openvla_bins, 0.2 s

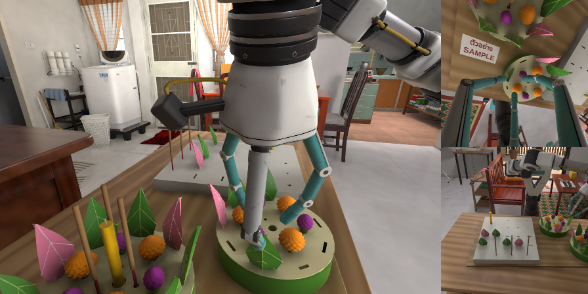R 56 94 283, 9 80 60, 35 -59 73, 41, tips 0 -27 200, 23 13 199, -23 13 199. Camera 1105, 0 -94 -35

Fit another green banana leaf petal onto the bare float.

123 102 155 125 153 140 61 128 128 128 128 128 128 128 128 128
